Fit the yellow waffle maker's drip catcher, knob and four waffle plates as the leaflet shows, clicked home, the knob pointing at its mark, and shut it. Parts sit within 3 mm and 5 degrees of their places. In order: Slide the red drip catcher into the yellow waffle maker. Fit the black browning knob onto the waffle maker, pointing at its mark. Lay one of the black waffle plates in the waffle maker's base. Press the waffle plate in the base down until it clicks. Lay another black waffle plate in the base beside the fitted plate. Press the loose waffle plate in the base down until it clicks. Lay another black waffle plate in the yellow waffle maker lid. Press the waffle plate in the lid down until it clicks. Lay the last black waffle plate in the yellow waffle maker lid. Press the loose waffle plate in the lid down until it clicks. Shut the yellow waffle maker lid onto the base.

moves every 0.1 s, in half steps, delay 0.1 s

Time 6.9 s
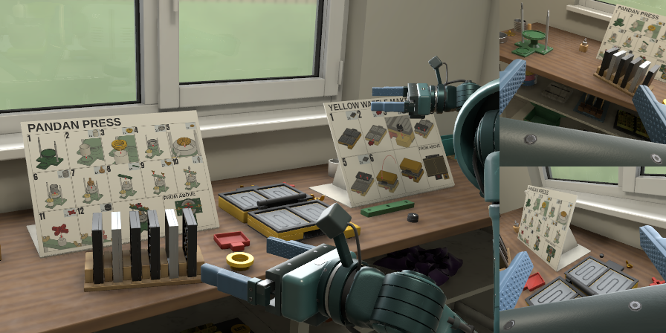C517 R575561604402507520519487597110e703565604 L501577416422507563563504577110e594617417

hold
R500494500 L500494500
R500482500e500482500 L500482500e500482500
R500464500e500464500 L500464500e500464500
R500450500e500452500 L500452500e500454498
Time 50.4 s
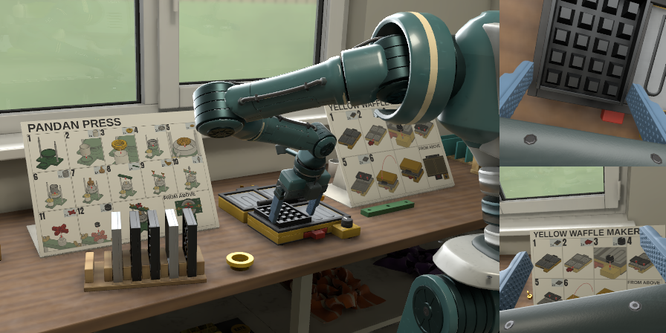C517 R643543629435507576575487565110e743547550 L528625578480593532585500553096e489551510

L468488553500500500480
L474502546
L483510532
L491518513
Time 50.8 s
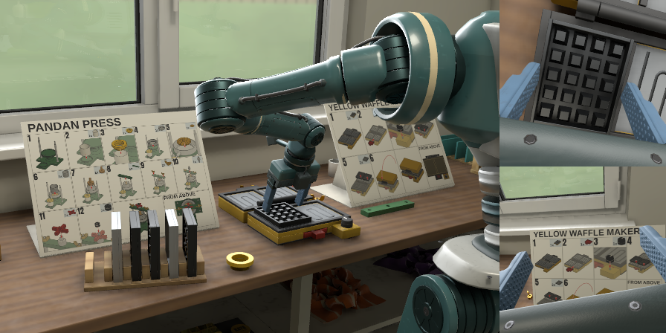C517 R643543629435507576575487565110e743547550 L523624587481593532585499553079e490550513

L498520504
L500520500
L500520500
L500524500500500498500
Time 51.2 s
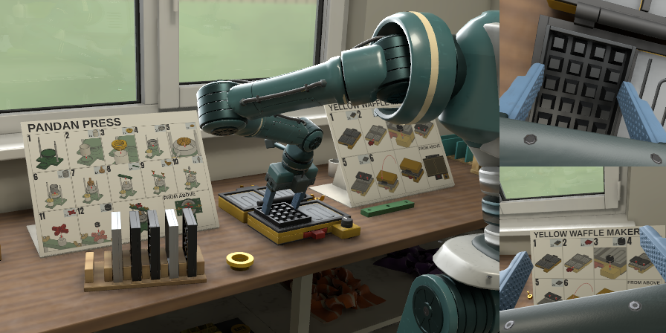C517 R643543629435507576575487565110e743547550 L522626588480592533585500553076e490551514

L500528498
hold
hold
L500504500
L498480498498500496534
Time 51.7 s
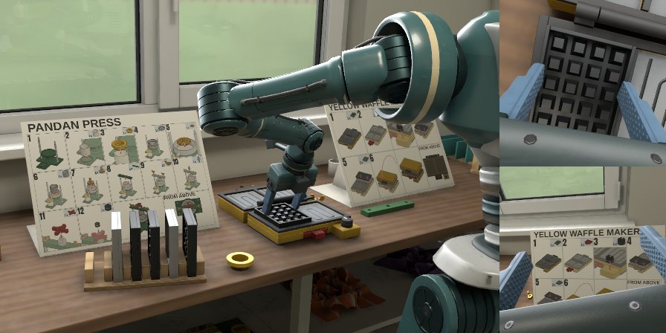C517 R643543629435507576575487565110e743547550 L522626588479592533585500553076e490552514

L496446496496494496500
L491424491494486497500
L482428481492476495500
L468438473489468493500
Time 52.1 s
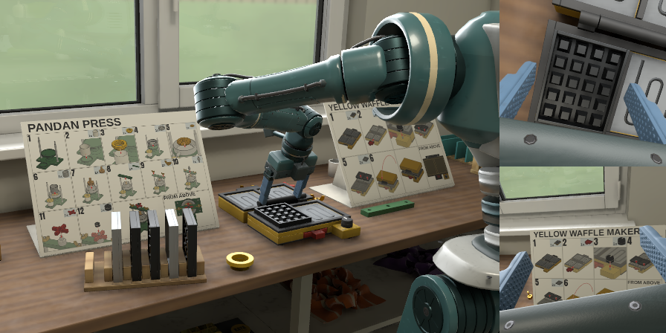C517 R643543629435507576575487565110e743547550 L522617587480594529582500557095e489548513

L455444462491466493500
L442444453495464492500
L429450446502464496500
L421456442508464497500
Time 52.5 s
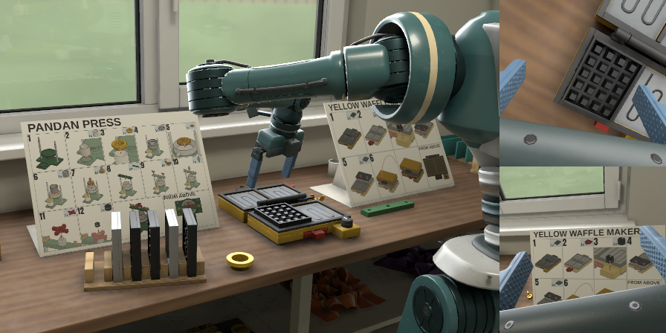C517 R643543629435507576575487565110e743547550 L513604579479596519566500575110e486541505

L417466439512464499500
L412472437512464501500
L414478437510468497500
L416484437505470492500
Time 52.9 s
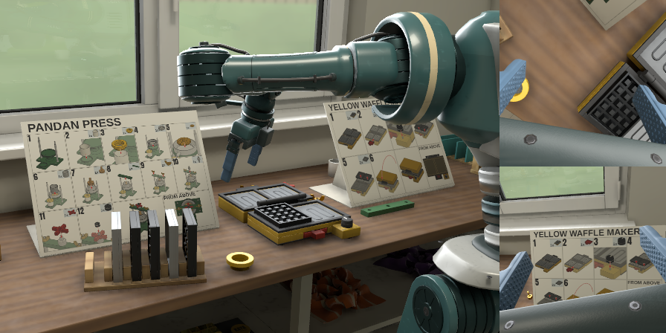C517 R643543629435507576575487565110e743547550 L495596567475595520544492590110e485532485

L418488435501468484500
L424492436498470478500
L426496438496472474500e514486457
L431500442494476472500
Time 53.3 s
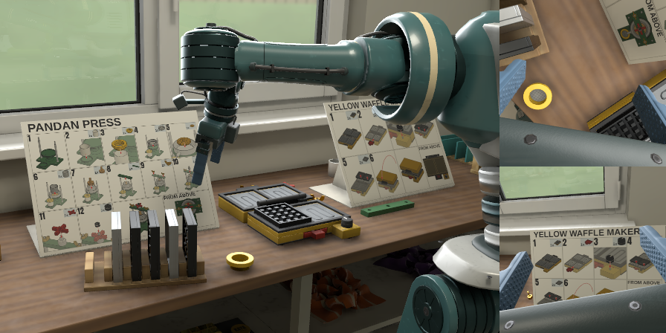C517 R643543629435507576575487565110e743547550 L478593553481597517522487597110e488524470

L435502445494476472500
L439504445491478471500
L441506449493480470500
L444508451493480470500
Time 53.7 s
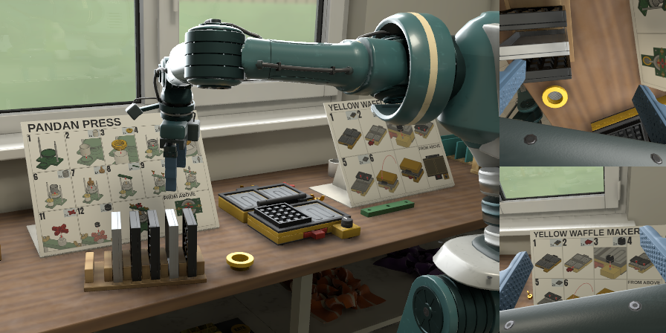C517 R643543629435507576575487565110e743547550 L464594541500599511502489599110e490523466

L444512451493480468500
L444516453495480468500
L444524453497482468500
L448530454498484472500
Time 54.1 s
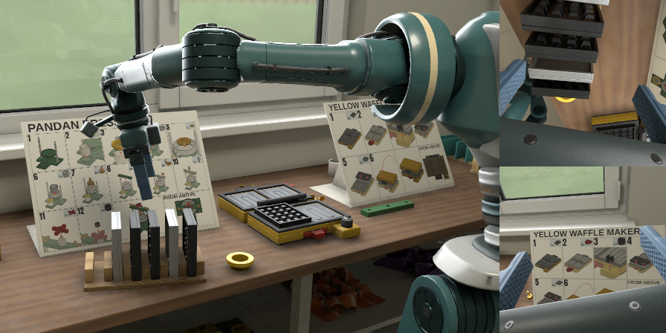C517 R643543629435507576575487565110e743547550 L452596530522597508485495599110e488525471

L459536465496488480500
L474534478497494490500
L487522489498498496500
hold
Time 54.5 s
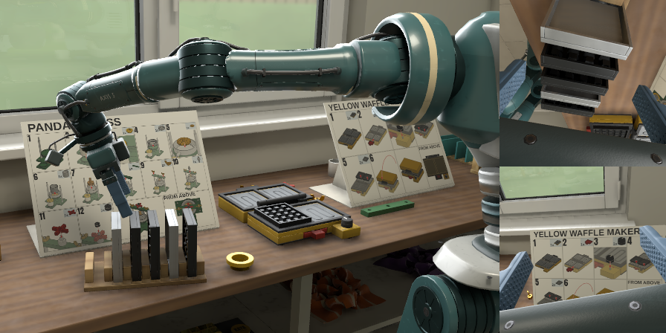C517 R643543629435507576575487565110e743547550 L444603523536593509477499597110e486531481

hold
hold
L504514502500500500494
L510528503
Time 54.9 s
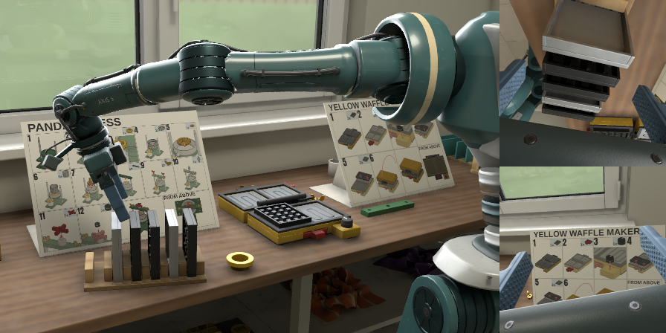C517 R643543629435507576575487565110e743547550 L443604523536593509476500597110e485532482

L514534503
L514534503
L512528503
L508520503
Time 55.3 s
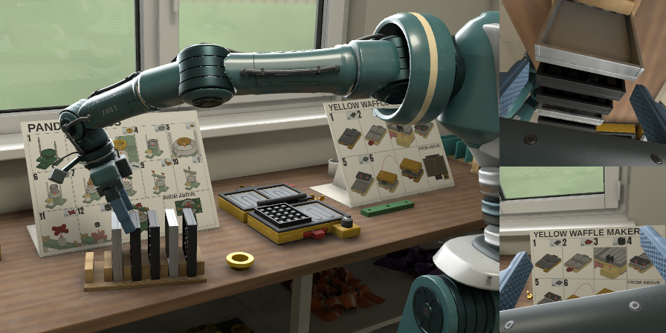C517 R643543629435507576575487565110e743547550 L446611523537593509476500597104e485532482

L504510502
hold
hold
L500500500500500500480
hold
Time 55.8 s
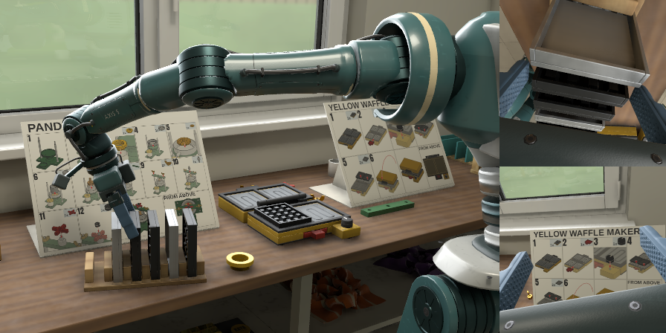C517 R643543629435507576575487565110e743547550 L447613524537593509476500597104e485533482

hold
hold
hold
hold
L498476500500500500490
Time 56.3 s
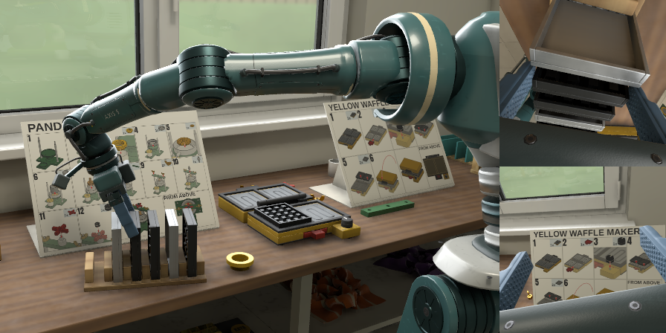C517 R643543629435507576575487565110e743547550 L447613524537593509476500597092e485533482

L498450500
L500418500
L500398500
L500386500
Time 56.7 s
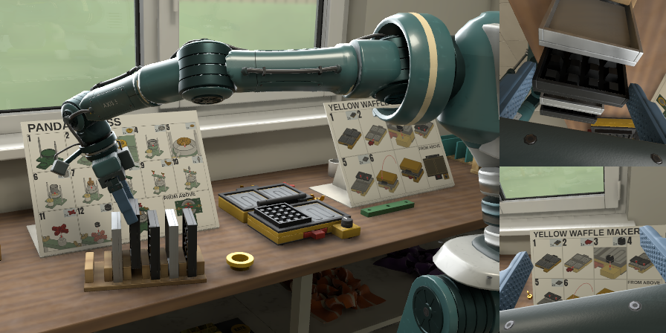C517 R643543629435507576575487565110e743547550 L446604524536593509476500597092e486530479

L506392503502500500500
L532420521502502506500
L560448541503506516500e512488455
L577472556504512524500
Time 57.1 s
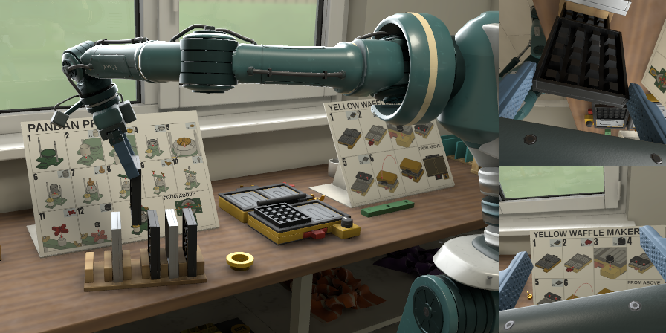C517 R643543629435507576575487565110e743547550 L449583525534593509477499597092e488526472

L581486559504516528500
L579494560505518530500
L575496558507520530500
L575496558509522529500
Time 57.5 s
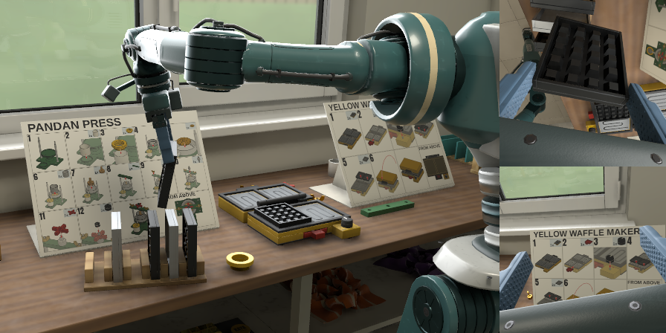C517 R643543629435507576575487565110e743547550 L465579537516598509488493599092e490524465

L575498556509522529500
L577500556508524527500
L575502558508526525500
L577504558508528525500
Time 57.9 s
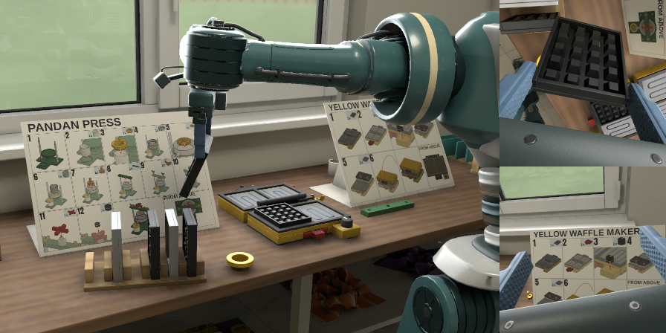C517 R643543629435507576575487565110e743547550 L481578549496599514506486599092e490524467

L581504561508530523500
L585504561506532518500
L590508563501534512500
L590512563497534508500
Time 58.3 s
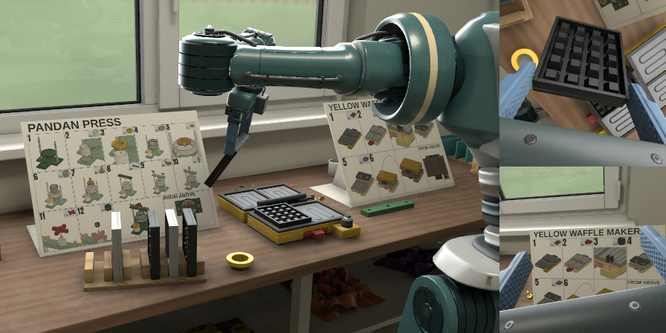C517 R643543629435507576575487565110e743547550 L498579562483596521530485594092e486528478

L591514560491534507500e494536613
L591516559488534505500e506532622
L589518559489534507500e516530621
L589526559491534509500e528530622
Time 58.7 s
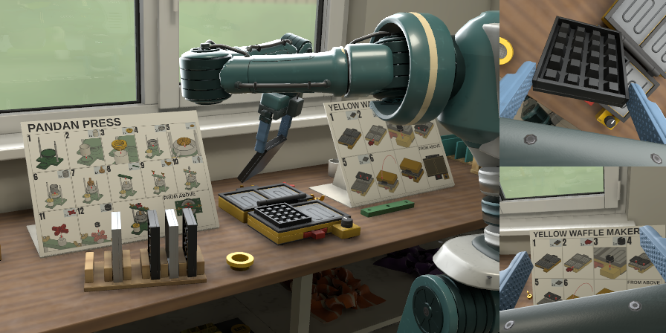C517 R643543629435507576575487565110e743547550 L517582574483597520553492585092e485535501

L587530559493534511500e538528617
L583534557497534512500e543528603
L581540557501536514500e548530592
L568552548507532513500e544530569
